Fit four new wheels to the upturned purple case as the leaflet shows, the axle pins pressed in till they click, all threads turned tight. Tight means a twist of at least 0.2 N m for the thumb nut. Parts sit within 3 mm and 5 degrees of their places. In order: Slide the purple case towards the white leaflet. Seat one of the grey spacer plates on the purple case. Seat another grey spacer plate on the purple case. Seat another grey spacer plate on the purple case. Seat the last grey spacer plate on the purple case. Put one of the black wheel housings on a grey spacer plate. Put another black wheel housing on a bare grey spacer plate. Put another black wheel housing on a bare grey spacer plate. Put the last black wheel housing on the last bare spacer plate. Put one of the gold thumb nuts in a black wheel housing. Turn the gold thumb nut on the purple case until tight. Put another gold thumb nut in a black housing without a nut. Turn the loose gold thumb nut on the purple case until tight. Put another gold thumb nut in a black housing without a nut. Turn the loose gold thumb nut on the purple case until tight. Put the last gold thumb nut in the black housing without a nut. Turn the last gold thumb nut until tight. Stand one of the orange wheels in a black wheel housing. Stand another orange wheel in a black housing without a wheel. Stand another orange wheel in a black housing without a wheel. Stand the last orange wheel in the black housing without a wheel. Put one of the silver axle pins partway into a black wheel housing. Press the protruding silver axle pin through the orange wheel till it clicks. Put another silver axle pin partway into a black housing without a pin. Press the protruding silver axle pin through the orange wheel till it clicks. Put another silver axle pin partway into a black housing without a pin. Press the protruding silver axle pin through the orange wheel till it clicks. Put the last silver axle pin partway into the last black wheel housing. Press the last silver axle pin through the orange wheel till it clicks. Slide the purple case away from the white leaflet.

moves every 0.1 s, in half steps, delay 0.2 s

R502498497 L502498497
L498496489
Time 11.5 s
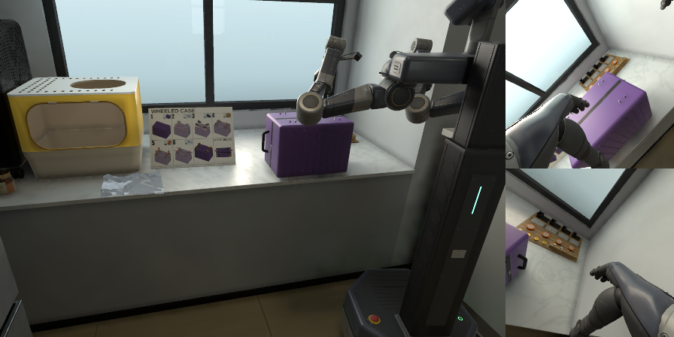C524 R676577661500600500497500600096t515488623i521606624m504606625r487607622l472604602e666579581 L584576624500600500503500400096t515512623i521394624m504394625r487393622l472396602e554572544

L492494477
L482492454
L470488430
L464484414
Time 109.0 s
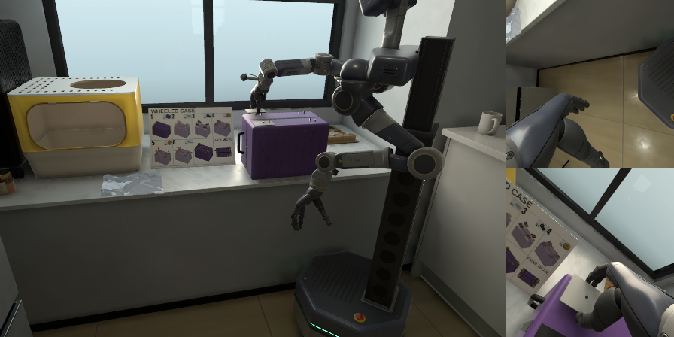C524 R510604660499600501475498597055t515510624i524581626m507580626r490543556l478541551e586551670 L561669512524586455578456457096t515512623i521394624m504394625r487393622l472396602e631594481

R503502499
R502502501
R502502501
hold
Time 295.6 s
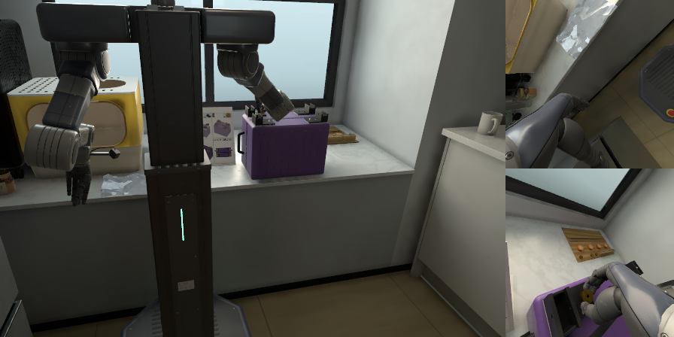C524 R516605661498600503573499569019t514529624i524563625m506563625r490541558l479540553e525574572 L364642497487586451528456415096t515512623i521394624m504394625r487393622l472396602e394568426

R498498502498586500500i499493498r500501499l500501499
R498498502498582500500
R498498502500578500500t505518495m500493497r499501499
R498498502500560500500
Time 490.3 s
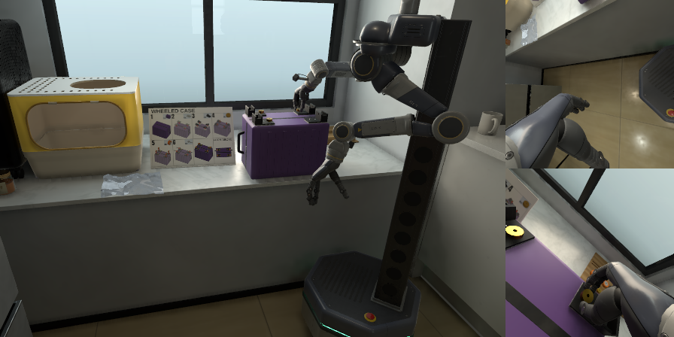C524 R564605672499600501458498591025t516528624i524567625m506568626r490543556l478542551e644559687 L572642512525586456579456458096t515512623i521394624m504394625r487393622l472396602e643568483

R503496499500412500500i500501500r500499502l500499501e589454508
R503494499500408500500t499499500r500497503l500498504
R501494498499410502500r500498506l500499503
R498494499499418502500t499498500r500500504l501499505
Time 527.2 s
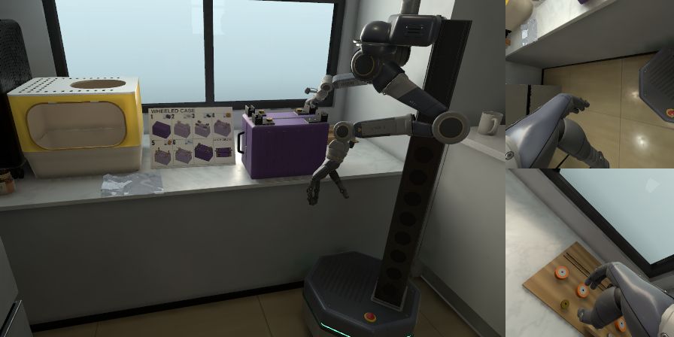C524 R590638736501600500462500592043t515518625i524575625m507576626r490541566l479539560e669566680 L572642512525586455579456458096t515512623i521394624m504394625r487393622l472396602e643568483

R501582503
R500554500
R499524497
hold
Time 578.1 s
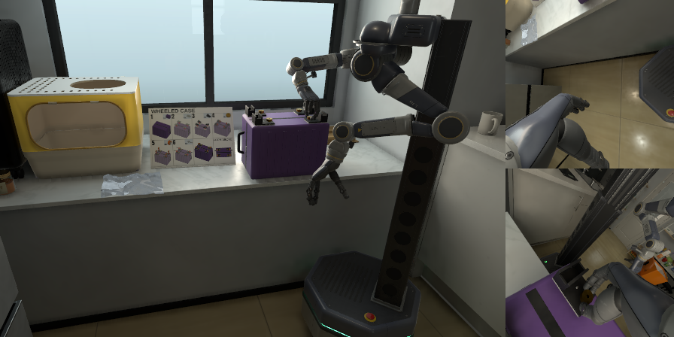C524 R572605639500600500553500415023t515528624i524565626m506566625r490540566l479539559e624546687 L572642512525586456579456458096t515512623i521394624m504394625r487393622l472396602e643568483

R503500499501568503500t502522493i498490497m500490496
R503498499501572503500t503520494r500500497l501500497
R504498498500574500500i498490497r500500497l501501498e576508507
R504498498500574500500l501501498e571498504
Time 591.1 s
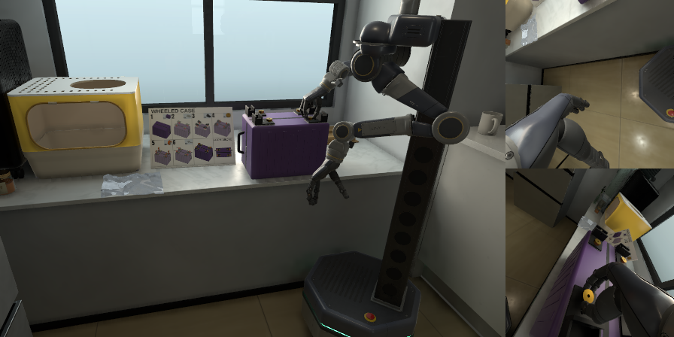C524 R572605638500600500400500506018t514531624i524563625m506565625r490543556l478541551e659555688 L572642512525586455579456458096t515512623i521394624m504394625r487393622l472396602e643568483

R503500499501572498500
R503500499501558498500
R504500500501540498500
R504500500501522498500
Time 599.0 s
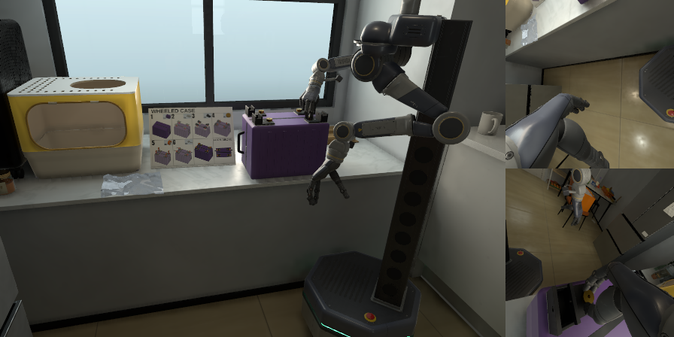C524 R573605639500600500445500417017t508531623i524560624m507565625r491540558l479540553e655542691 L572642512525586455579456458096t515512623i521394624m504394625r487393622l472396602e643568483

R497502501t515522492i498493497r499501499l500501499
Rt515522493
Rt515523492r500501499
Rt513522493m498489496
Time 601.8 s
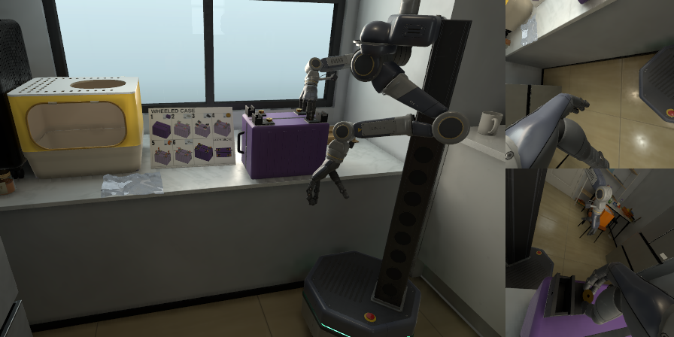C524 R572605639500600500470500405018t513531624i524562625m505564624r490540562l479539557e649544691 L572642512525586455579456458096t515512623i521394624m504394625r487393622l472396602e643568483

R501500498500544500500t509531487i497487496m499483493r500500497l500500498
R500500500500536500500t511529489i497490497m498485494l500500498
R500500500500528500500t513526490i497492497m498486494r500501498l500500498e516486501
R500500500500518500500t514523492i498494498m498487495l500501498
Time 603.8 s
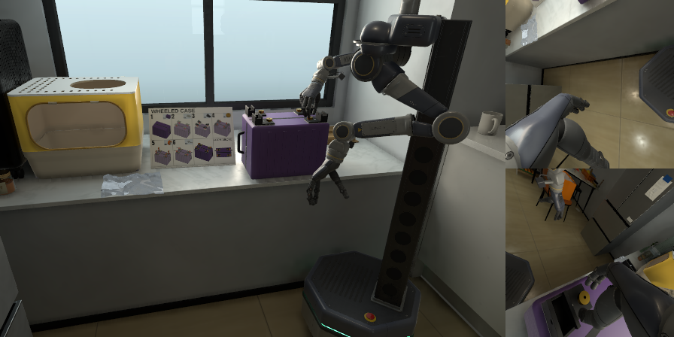C524 R572600639500600500433500426042t514518624i524575625m507576626r490540561l478539556e657538691 L572642512525586455579456458096t515512623i521394624m504394625r487393622l472396602e643568483

R501482498r500500502l501500502
Rr500500502
Rr500500501
hold
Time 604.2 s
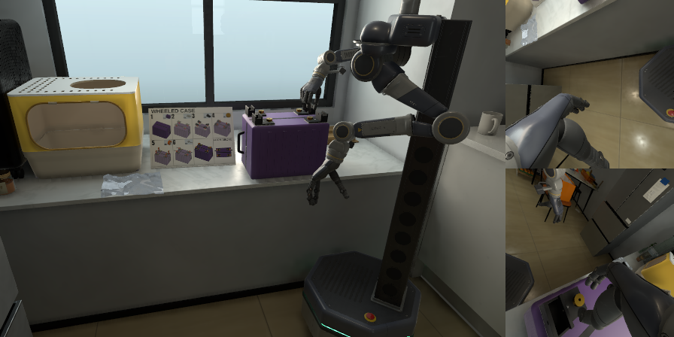C524 R572596639500600500433500426042t515518624i524575625m507576626r490541566l479539559e657535692 L572642512525586455579456458096t515512623i521394624m504394625r487393622l472396602e643568483

R501498498
Ri500501501m500499499
Rt500495502i499507502m499491496
Rt500484502i496518502m498478483
Rt500476500i493524499m499470463
Rt500476497i494521496m501480461
Ri495512497m501491472
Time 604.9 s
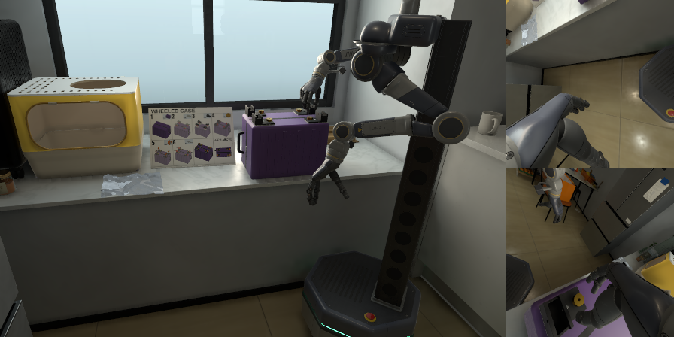C524 R572596639500600500433500426055t515503626i520594627m505552606r490541566l479539559e657535692 L572642512525586455579456458096t515512623i521394624m504394625r487393622l472396602e643568483

Rm501499487
Rm500499493
Rm500500496
hold
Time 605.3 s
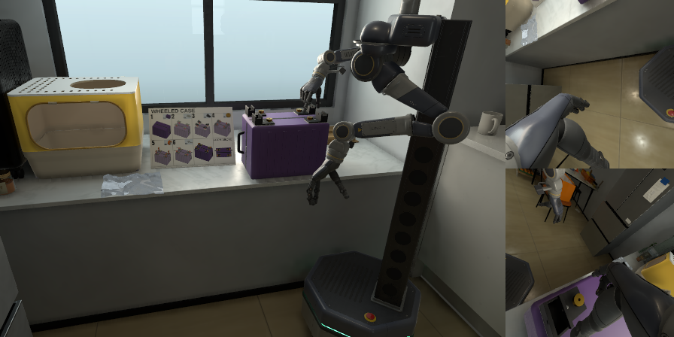C524 R572596639500600500433500426072t515488623i515605624m506544576r490541566l479539559e657535692 L572642512525586455579456458096t515512623i521394624m504394625r487393622l472396602e643568483

hold
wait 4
R502490504502506501500t500512502i500488502
R502482513505514503500t500517502i500482502
R500474531509528508500t500515501
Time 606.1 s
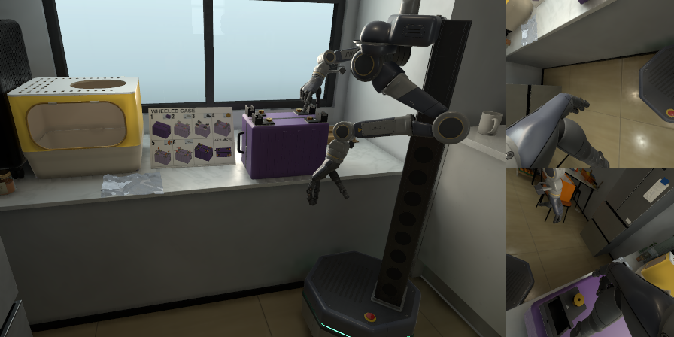C524 R572594640500600501431501428062t515494624i515598625m506544574r490541566l479539559e658535691 L572642512525586455579456458096t515512623i521394624m504394625r487393622l472396602e643568483

R501470548513542510500t500503500i500497500e543452491
R504476566514548511500t501515500i501486500m500500498r500500498l500500499e552446488
R507486580517552510500t500505500i500497500m500500499r500499500l500500501
R512494594520552510500t501518499i501484499m500500498r500500498l500500499
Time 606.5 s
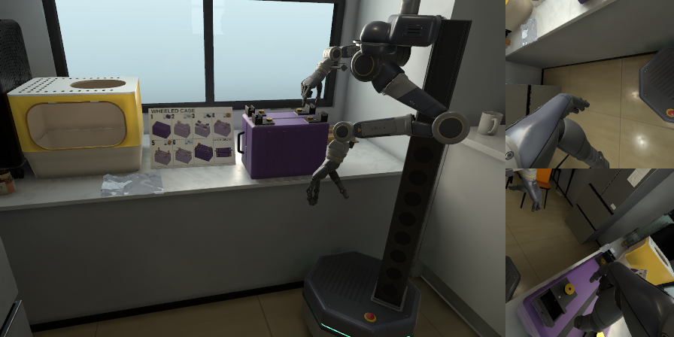C524 R572590650495599510414501449045t515505625i515587626m506544574r490541566l479539559e666526690 L572642512525586455579456458096t515512623i521394624m504394625r487393622l472396602e643568483

R517498602519552507500t499495499i499506499m500500501r500500501l500500501
R523500608520552505500
R526504610521550501500i499510500e525502490
R529506609519546500500t500496500e521508492
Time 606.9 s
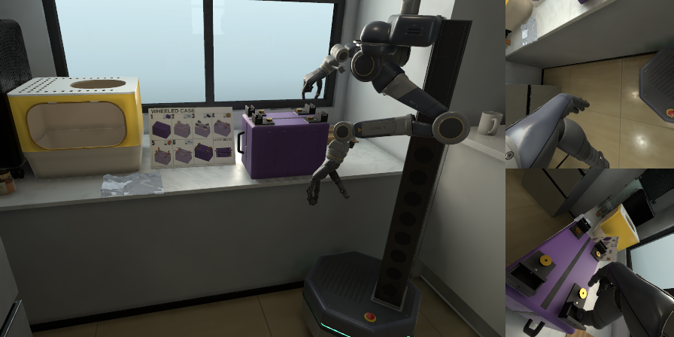C524 R576589673497596526401500486038t515510624i515584625m506544574r490540566l479539559e676522686 L572642512525586456579456458096t515512623i521394624m504394625r487393622l472396602e643568483

R532508609519544500500e516514493
R535512606518544497500e511516497
R540514607518542494500e503520499
R540514607518542494500e496520502
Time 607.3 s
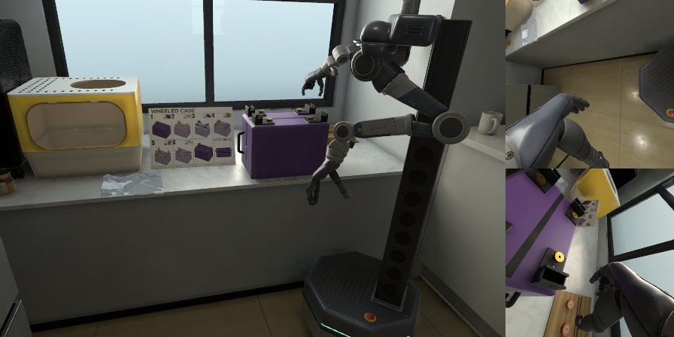C524 R583591697508592538402501520044t515506624i515587625m506544574r490540566l479539560e680524685 L572642512525586455579456458096t515512623i521394624m504394625r487393622l472396602e643568483

R542518603516542493500e492520505
R543520602516540493500e489518507
R546522601514540492500e483520508
R547528599515542491500e473522514
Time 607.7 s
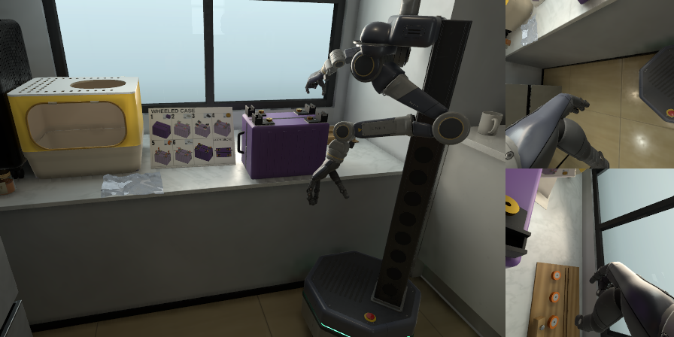C524 R593594721525587543413501549044t515506624i515587625m506544574r490540566l479539560e679528685 L572642512525586455579456458096t515512623i521394624m504394625r487393622l472396602e643568483

R546534597513542490500e463528515 Le500504500
R545538598513542487500e456534515
R545548596513542487500e446536516
R541560586510540487500
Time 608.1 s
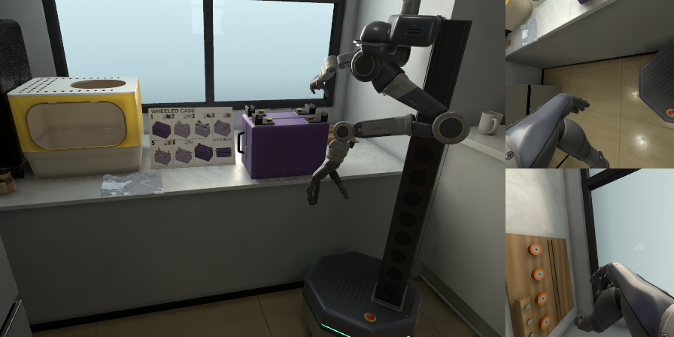C524 R604601743545580540433501574044t515506624i515587625m506544574r490540566l479539560e672534688 L572642512525586455579456458096t515512623i521394624m504394625r487393622l472396602e643567483

R535568576510536487500
R527578559507528488500
R520582540505522491500
R511566523503512495500e451540496
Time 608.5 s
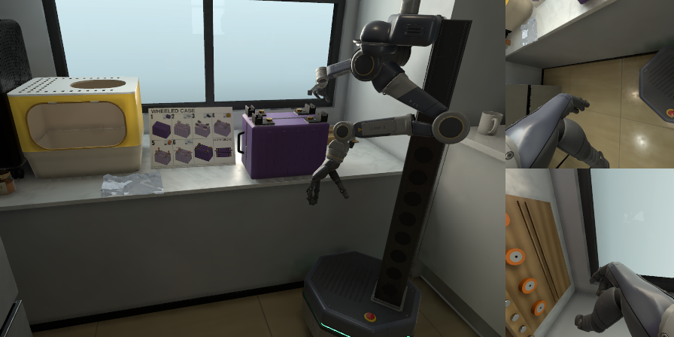C524 R612616760562573530456501590044t515506624i515587625m506544574r490540566l479539560e658545690 L572642512525586455579456458096t515512623i521394624m504394625r487393622l472396602e643568483

R504544509501506498500
R502520501
hold
hold
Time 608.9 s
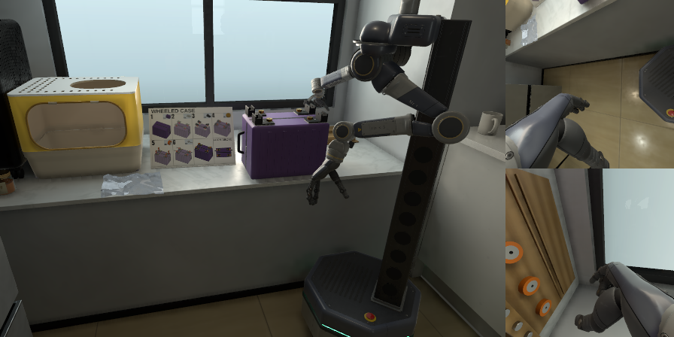C524 R614627763566571526462501593044t515506624i515587625m506544574r490540566l479539560e650551689 L572642512525586455579456458096t515512623i521394624m504394625r487393622l472396602e643568483

hold
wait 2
R498496496
hold
hold
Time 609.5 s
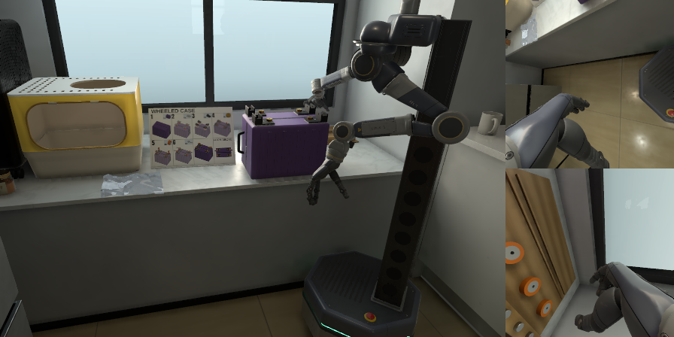C524 R614626763565571526462501592044t515506624i515587625m506544574r490540566l479539560e650551689 L572642512525586455579456458096t515512623i521394624m504394625r487393622l472396602e643568483

hold
R501502498 L501504498
R499512497e500514500 L501514498e500514500
R500526496e502528501 L501528498e500530500
R502540497e500540500 L501542498e500542500
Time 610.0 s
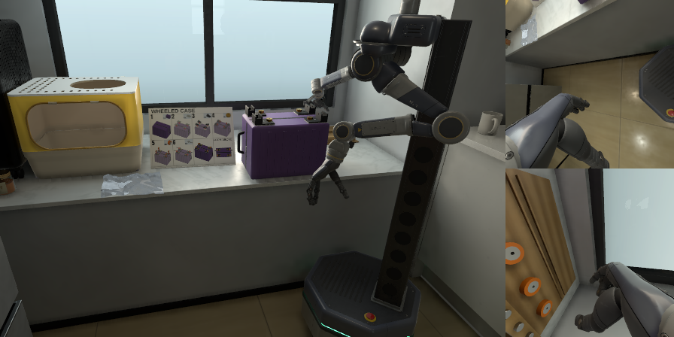C524 R614627763565571527462501592044t515506624i515587625m506544574r490540566l479539560e650553689 L572643512525586455579456458096t515512623i521394624m504394625r487393622l472396602e643569483

R503548499e497548498 L499552497e499544502
R501546498e497546498 L499548497e499542502
R499538497e500540500 L501540498e500538500
R501534498e502538501 L502536497e501538498
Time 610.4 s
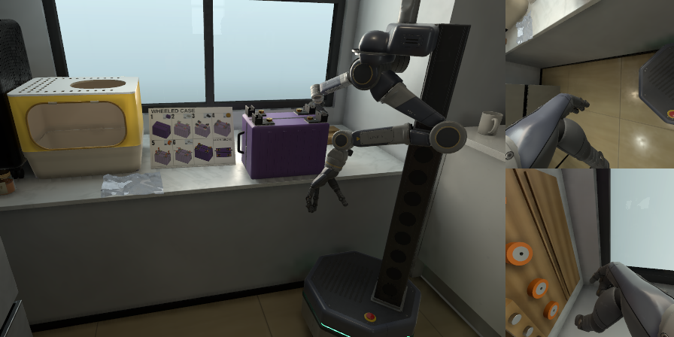C524 R614637763565571526462501592044t515506624i515587625m506544574r490540566l479539560e650562689 L572653512525586455579456458096t515512623i521394624m504394625r487393622l472396602e643578483

R501540498e500542500 L502542497e500542500
R502542497e500542500 L501544498e500544500
R499540497e500542500 L501540498e500542500
R501536498e502540501 L501538498e500542500
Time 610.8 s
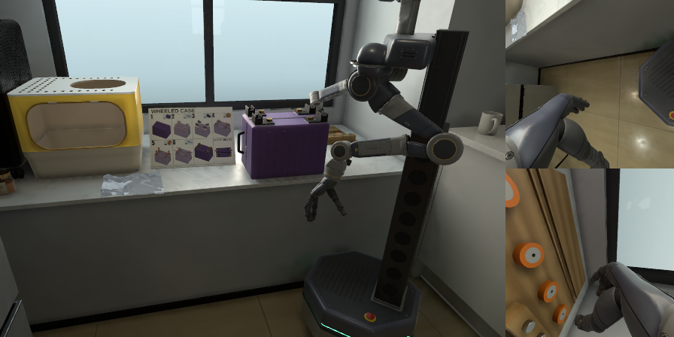C524 R614646763565571527462501592044t515506624i515587625m506544574r490540566l479539560e649571689 L572662512525586455579456458096t515512623i521394624m504394625r487393622l472396602e643587483

R501530498e503536502 L501534498e501540498
R501516498e506524501 L501520498e501528498
hold
hold
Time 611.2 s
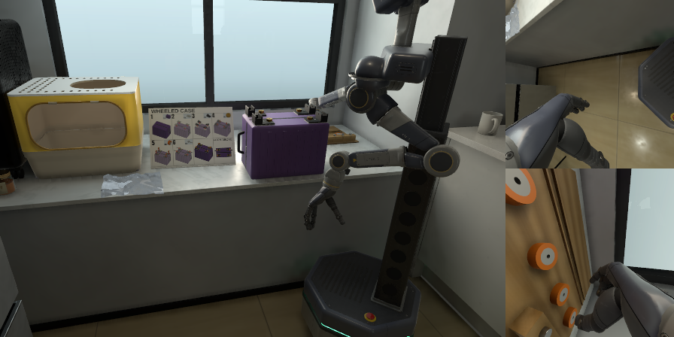C524 R614654763565571526462501592044t515506624i515587625m506544574r490540566l479539560e650579689 L572670512525586455579456458096t515512623i521394624m504394625r487393622l472396602e643595483

hold
hold
hold
R502510497
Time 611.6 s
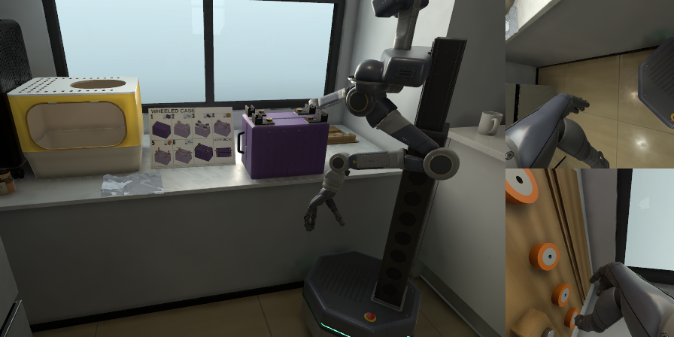C524 R614654763565571527462501592044t515506624i515587625m506544574r490540566l479539560e650579689 L572670512525586455579456458096t515512623i521394624m504394625r487393622l472396602e643595483

R504520498
R506532499503500499500
R507542500
R507544500
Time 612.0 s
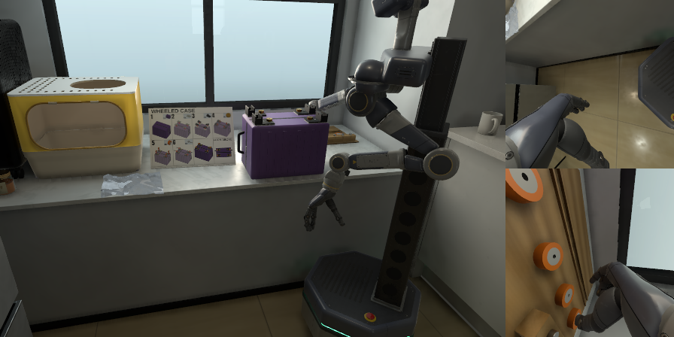C524 R614658763566571527462500592044t515506624i515587625m506544574r490540566l479539560e649582689 L572670512525586455579456458096t515512623i521394624m504394625r487393622l472396602e643595483

R507542500
R504536500
R506528501502498501500
R507520500
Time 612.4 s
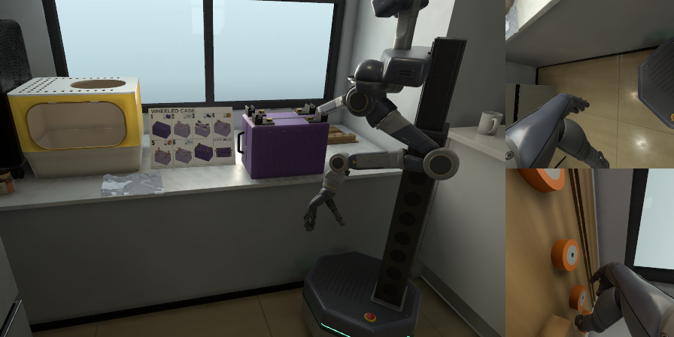C524 R616668764566570527462500592044t515506624i515587625m506544574r490540566l479539560e646588686 L572670512525586455579456458096t515512623i521394624m504394625r487393622l472396602e643595483

R507514500
hold
hold
hold
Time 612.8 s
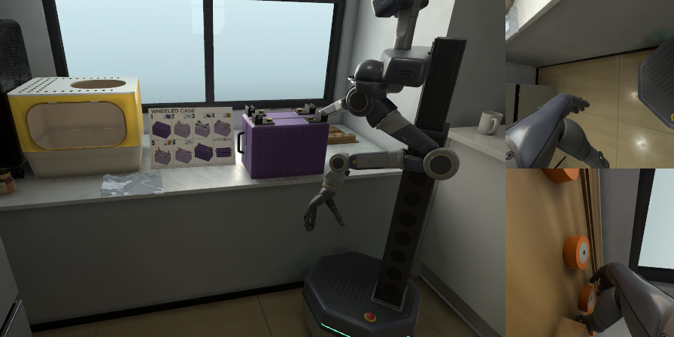C524 R617671764565570528461500592044t515506624i515587625m506544574r490540566l479539560e645590685 L572670512525586455579456458096t515512623i521394624m504394625r487393622l472396602e643595483

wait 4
R501498498
hold
hold
Rt500505500i500495500
hold
Rt500505500i500495500
Rt500504500i500495500
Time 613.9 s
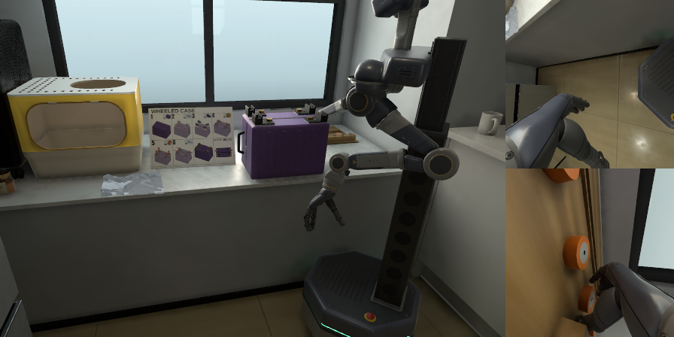C524 R617671764565570528461499592041t515509624i515585625m506544574r490540566l479539560e645590685 L572670512525586455579456458096t515512623i521394624m504394625r487393622l472396602e643595483

Ri500495500
Rt500503500i500495500
Rt500503500i500495500
Rt500504500i500495500
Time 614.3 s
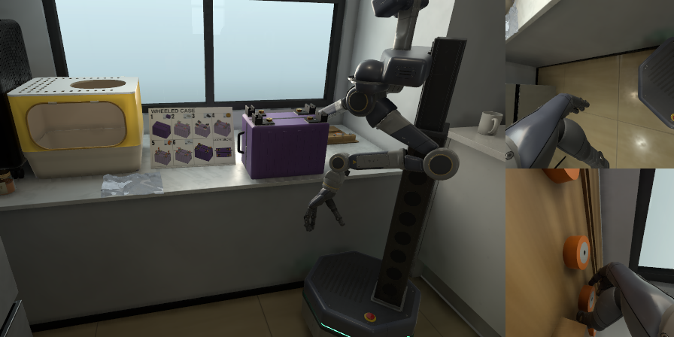C524 R617671764565570528461499592032t515514624i515578625m506544574r490540566l479539560e645590685 L572670512525586455579456458096t515512623i521394624m504394625r487393622l472396602e643595483

Rt500504500i500498500
Rt501504500i501496500
Rt501510499i501489498m500500498r500500498l500500498
Rt501516497i502482496m500500497r500500497l501500497
Rt501517497m500500497
R501496498t501518497i502482497m500500497r500500497l501501497
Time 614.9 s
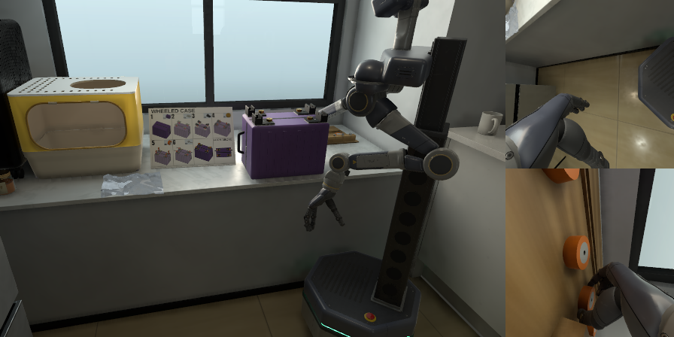C524 R617671764565570528461499592028t515516624i515574625m506544572r490540564l479539558e645590685 L572670512525586455579456458096t515512623i521394624m504394625r487393622l472396602e643595483

R501494498m500500497r500500497e498492503
R501488498m500500497l500500498
R501482498i502483496m500500497r500500497l500500498
R501474498
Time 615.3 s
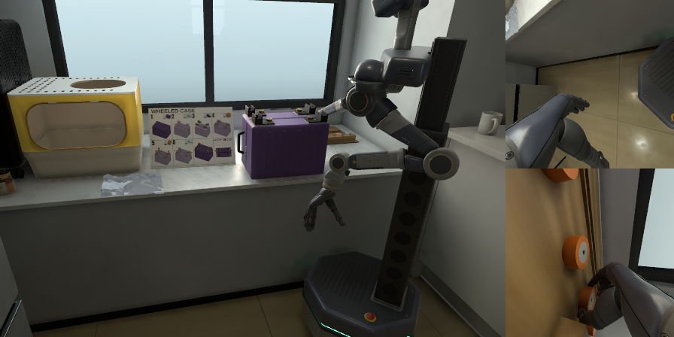C524 R617670764565570528461499592027t515516624i515574626m506544568r490540561l479540555e645588686 L572670512525586455579456458096t515512623i521394624m504394625r487393622l472396602e643595483

R501470498m500500497r500501497l500501498
R501470498
R499478497m500500497l500501498
Rm500501498r499501499
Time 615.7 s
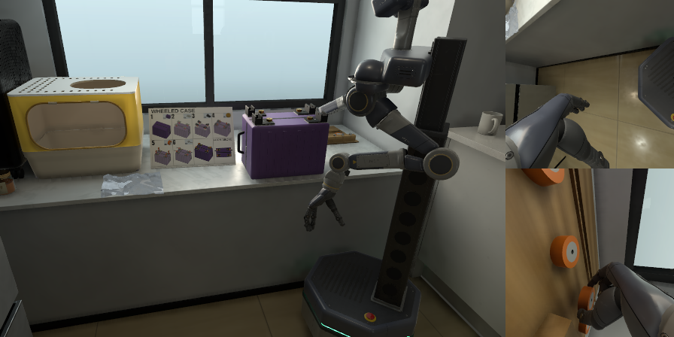C524 R617665764565570528461499592027t515516624i516574625m506544565r491541558l479541553e648585687 L572670512525586455579456458096t515512623i521394624m504394625r487393622l472396602e643595483

R501496498
hold
Rr500501499
R502488497
R500472496
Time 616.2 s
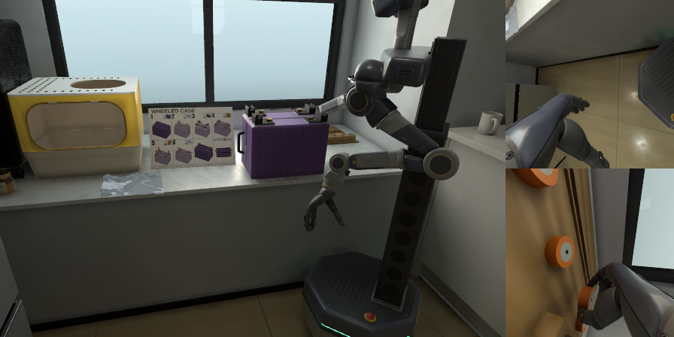C524 R617664764565570528461499592028t515516624i515574625m506545563r490542557l478541551e649585688 L572670512525586455579456458096t515512623i521394624m504394625r487393622l472396602e643595483

R495444492499500502500
R490414489498502503500e527446514
R483394482498502508500e531436514
R475388473496502510500e529438511
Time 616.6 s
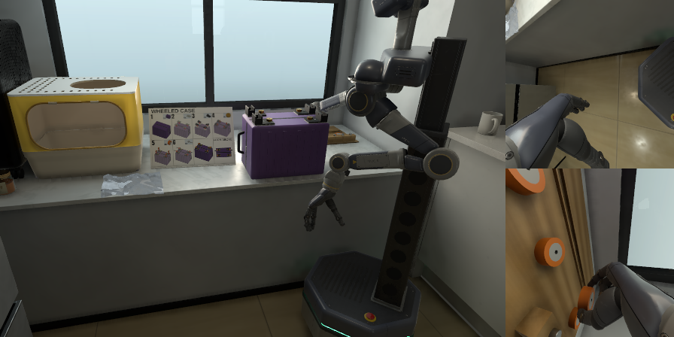C524 R615650763564572527461499592028t515516624i516574625m506545563r490542556l478541551e653578689 L572670512525586455579456458096t515512623i521394624m504394625r487393622l472396602e643595483

R465390465494502513500e525444506
R458396458493502515500e517450503
R450402451491502518500t502519496e507450504
R443408444491504523500
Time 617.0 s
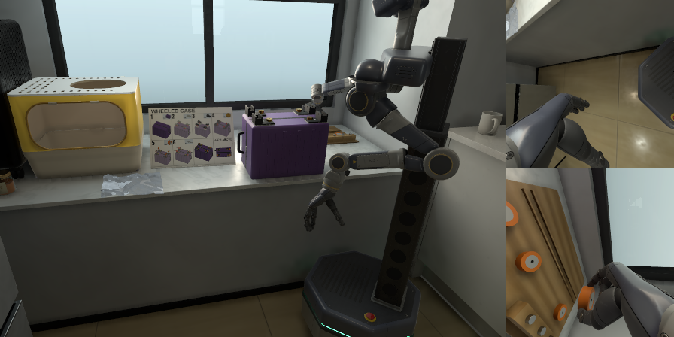C524 R607627755556579524462499593028t515516624i516574625m506545563r490542556l478541551e659566691 L572670512525586455579456458096t515512623i521394624m504394625r487393622l472396602e643595483

R436414437490504524500
R430420434490504524500
R430430431489502526500e485476502
R428438430488504528500e480480502
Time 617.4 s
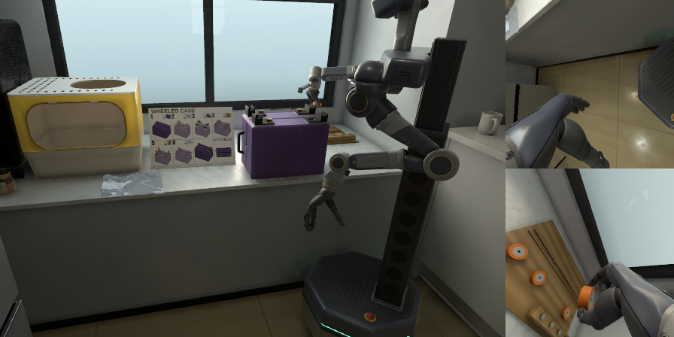C524 R594612743543588518464499593028t515517624i515574625m506545563r490542556l478541551e658558692 L572670512525586455579456458096t515512623i521394624m504394625r487393622l472396602e643596482

R426444429489504529500e470488503
R426450426489504529500e473496502
R426452426489504529500e468494502
R424458425488504530500e464498501
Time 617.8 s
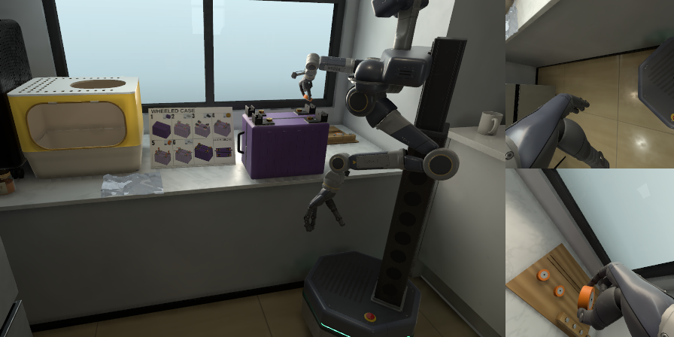C524 R575599726521597508467499595028t516517624i515574625m506545563r490542556l478541551e653555692 L572670512525586455579456458096t515512623i521394624m504394625r487393622l472396602e643595483

R423462422490502531500e460506501
R423466422490504531500e458508500
R423470422490504531500e454506498
R423474422490504531500e453510497
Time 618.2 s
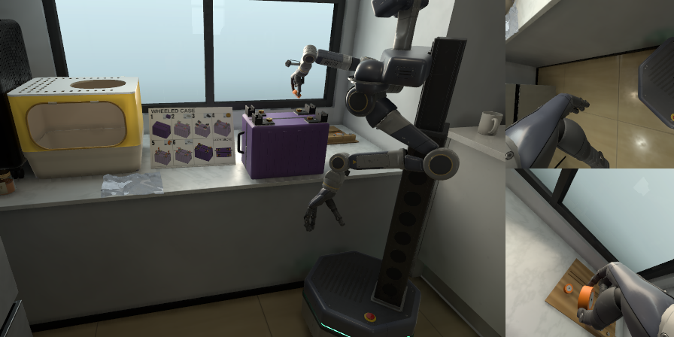C524 R557591709498600500470499595028t516517624i515574625m506545563r490542556l478541551e645556692 L572670512525586455579456458096t515512623i521394624m504394625r487393622l472396602e643595483

R422476421490502531500e449512495
R422478421490502531500e450510493
R422482421490504531500
R422484421492504532500
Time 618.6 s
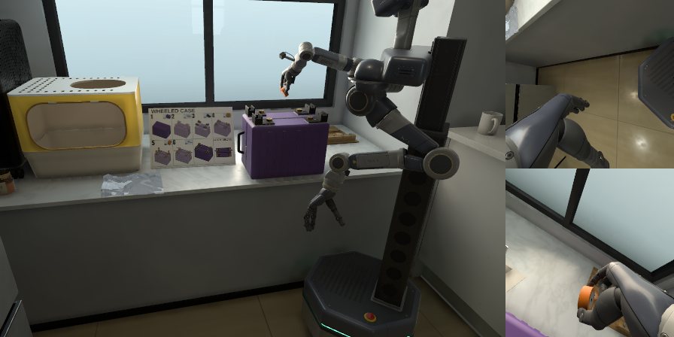C524 R541587694477597494472499596028t516517624i515574625m506545563r490542556l478541551e634558691 L572670512525586455579456458096t515512623i521394624m504394625r487393622l472396602e643595483

R422488421492504532500e441522482
R420492420492502532500e440516479
R420494420492502532500e444520477
R422496421492504532500e438522471
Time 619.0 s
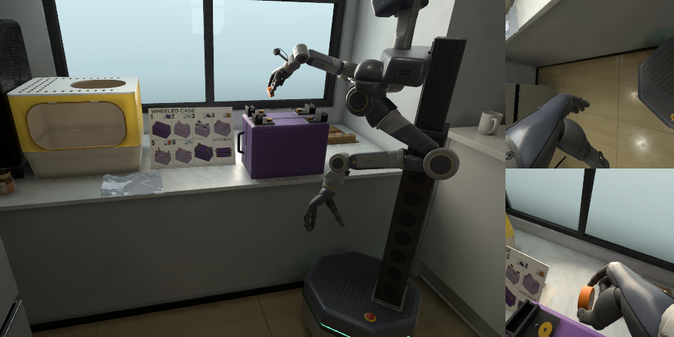C524 R523584677455589489475499597028t516517624i515574625m506545563r490542556l478541551e621562687 L572670512525586456579456458096t515512623i521394624m504394625r487393622l472396602e643595482

R429502428493504531500e445520471
R442512441494502525500
R461516460496502518500
R482524480
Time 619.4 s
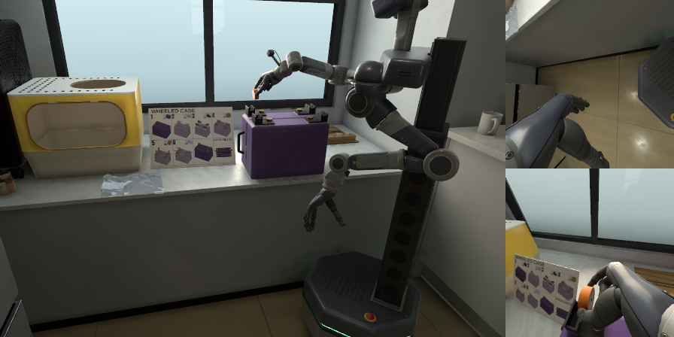C524 R506584661437576486478500597028t516517624i515574625m506545563r490542556l478541551e609567681 L572670512525586456579456458096t515512623i521394624m504394625r487393622l472396602e643595482

R495522492
R501516498
R503508499499500502500
hold
